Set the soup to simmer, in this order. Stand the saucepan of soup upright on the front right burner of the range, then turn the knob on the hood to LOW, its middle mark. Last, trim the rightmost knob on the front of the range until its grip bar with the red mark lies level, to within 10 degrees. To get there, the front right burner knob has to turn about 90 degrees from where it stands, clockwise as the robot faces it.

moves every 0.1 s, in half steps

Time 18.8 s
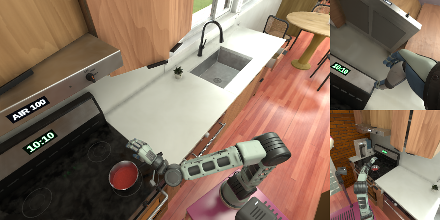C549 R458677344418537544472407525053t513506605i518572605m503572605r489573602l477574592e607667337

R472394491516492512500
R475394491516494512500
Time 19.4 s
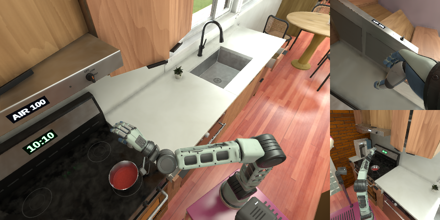C549 R451641342412518545482402505053t513506605i518572605m503572605r489573602l477574592e601668335

R496390497520498512500
R502390499520500512500
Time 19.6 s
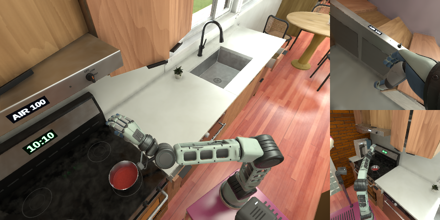C549 R450629342412511546486401497053t513506605i518572605m503572605r489573602l477574592e599668334

R510388501522500511500e484502488
R514390504522502511500e484502488
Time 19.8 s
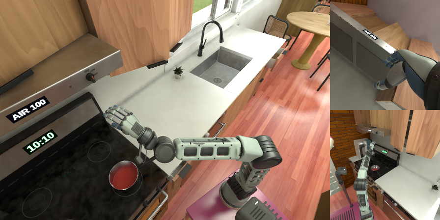C549 R451621343412506546489401492053t513506605i518572605m503572605r489573602l477574592e598668334

R519380501526502513500
R520388507523504512500
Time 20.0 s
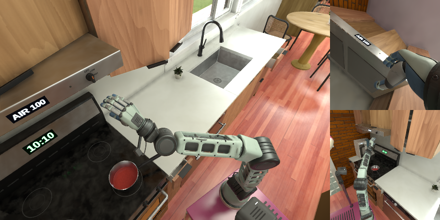C549 R453605343412496548494402480053t513506605i518572605m503572605r489573602l477574592e595668333

R522402506522504511500
R523412508519506510500
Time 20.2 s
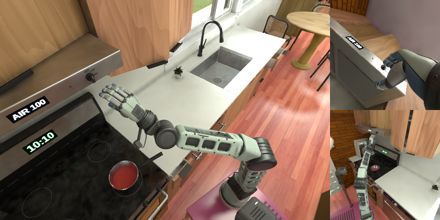C549 R455597344413491548496403475053t513506605i518572605m503572605r489573602l477574592e593669332

R522432506514504508500
R515456503510504506500
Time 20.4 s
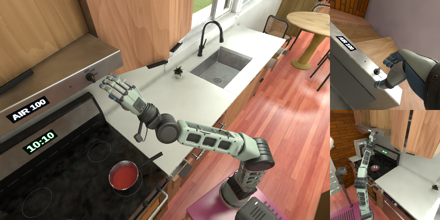C549 R457588345414485549499405469053t513506605i518572605m503572605r489573602l477574592e591669332

R510476501
hold
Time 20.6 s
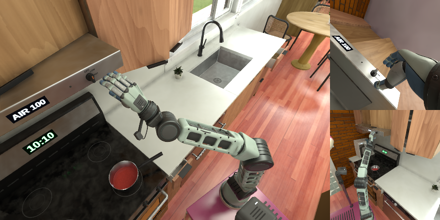C549 R458586345415484550499406467053t513506605i518572605m503572605r489573602l477574592e590669332

hold
hold
hold
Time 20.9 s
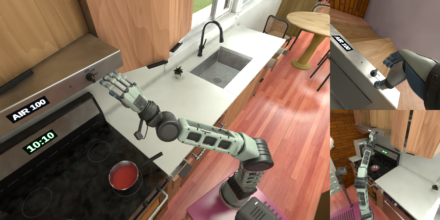C549 R458586345415484550499406467053t513506605i518572605m503572605r489573602l477574592e590669332

R489490497t500504500i500496500m500496500r500496500l500496500
R476482498t500505500i500495500m500495500r500495500l500495500
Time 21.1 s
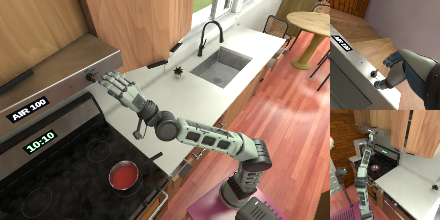C549 R456585345415484550499406467049t513508605i517570605m503570605r489571602l477572592e589670331

R463480500i500495500m500495500l500495500
R461478504500498500500t500504500i500495500m500495500r500495500l500495500
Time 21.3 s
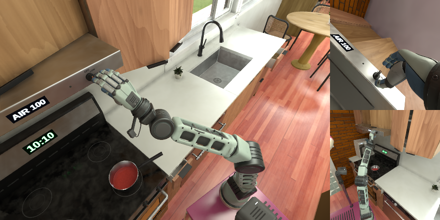C549 R453584345415484550499406467044t513510605i517568605m504567605r489568602l477569592e582671330

R465484508t500504500i500495500m500495500r500495500l500495500
R476492514t500504500i500495500m500495500r500495500l500495500
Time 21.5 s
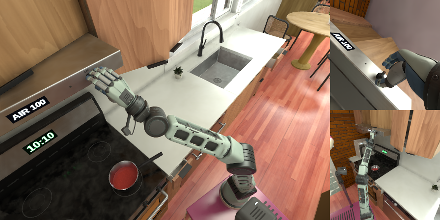C549 R449582346414484549499405467039t513512605i517565605m504564605r489565602l477566592e576674329

R487496510t500504500i500495500m500495500r500495500l500495500
Rt500504500i500495500m500495500r500494500l500495500
